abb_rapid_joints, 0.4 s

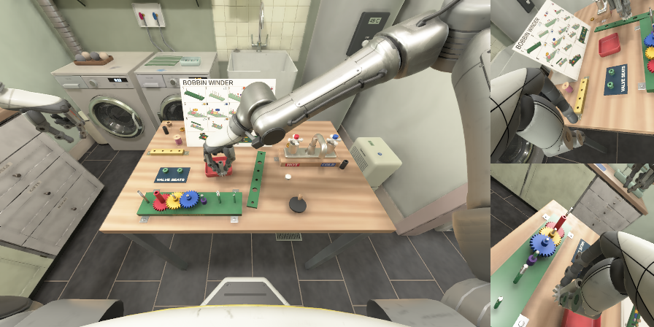R joints 109 44 -104 127 87 -23 16, 472 77 116, 0 0 -100, -1 100 0, 7, tips 16 38 134, 26 60 135, 6 61 134, -11 47 60. L joints 20 101 -9 102 127 -68 -42, 518 509 202, 0 -1 -100, -58 82 -1, 5, tips 16 -36 134, 17 -66 135, 7 -47 80, -11 -44 71. Torso joints 635. Base. Head 0 48. Camera 133 3 511, 67 0 -75, 0 -100 0
T_ROB_R: MoveAbsJ [109.1,43.6,-103.9,126.7,86.8,-22.6,16.4], vmax, fine, tool0;
T_ROB_R: g_MoveTo 7.0;
T_ROB_R: Set_thumb [16.4,37.7,134.2];
T_ROB_R: Set_index [25.9,60.3,135.0];
T_ROB_R: Set_middle [6.3,61.4,134.4];
T_ROB_R: Set_ring [-10.6,46.9,60.2];
T_ROB_L: MoveAbsJ [20.0,101.1,-9.3,102.3,127.4,-68.3,-41.8], vmax, fine, tool0;
T_ROB_L: g_MoveTo 4.5;
T_ROB_L: Set_thumb [16.1,-35.7,134.4];
T_ROB_L: Set_index [16.8,-66.1,135.4];
T_ROB_L: Set_middle [7.1,-46.8,80.0];
T_ROB_L: Set_ring [-10.6,-43.7,70.8];
Set_torso [634.7];
Set_base [0.0,0.0,0.0];
Set_head [0.0,48.0];

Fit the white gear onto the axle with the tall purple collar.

T_ROB_R: MoveAbsJ [106.7,35.9,-100.4,129.4,72.2,-25.3,31.0], vmax, fine, tool0;
T_ROB_R: g_MoveTo 0.0;
T_ROB_R: Set_thumb [14.5,44.3,132.1];
T_ROB_R: Set_index [24.9,57.3,134.0];
T_ROB_R: Set_middle [6.3,59.4,134.4];
T_ROB_R: Set_ring [-10.6,47.0,60.2];
T_ROB_L: MoveAbsJ [20.1,101.0,-9.4,102.4,127.3,-68.2,-41.6], vmax, fine, tool0;
T_ROB_L: g_MoveTo 4.7;
T_ROB_L: Set_thumb [16.2,-35.5,134.5];
T_ROB_L: Set_index [17.3,-66.3,135.5];
T_ROB_L: Set_middle [7.1,-46.8,80.1];
T_ROB_L: Set_ring [-10.6,-43.9,70.6];
Set_base [0.1,0.0,0.0];
Set_head [-0.1,48.0];
